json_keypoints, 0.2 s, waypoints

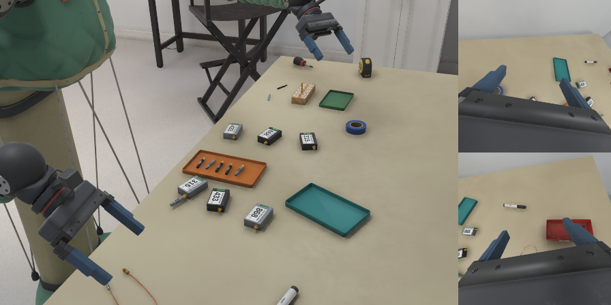R 569 -610 221, 75 2 -66, 5 -100 2, 110. L 798 196 283, 62 -53 -58, -59 -80 10, 110. Camera 949 -1106 767, -29 80 -53, 95 31 -5
{"right": {"points": [479.0, -612.5, 299.9, 566.0, -544.7, 219.5, 572.1, -674.5, 221.7]}, "left": {"points": [724.0, 259.7, 353.0, 759.6, 144.1, 289.7, 836.3, 248.3, 276.3]}}

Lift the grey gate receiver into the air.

{"right": {"points": [479.0, -612.5, 299.6, 566.1, -544.7, 219.3, 572.1, -674.6, 221.5]}, "left": {"points": [729.8, 228.7, 366.0, 777.4, 108.2, 323.2, 853.5, 212.8, 310.6]}}
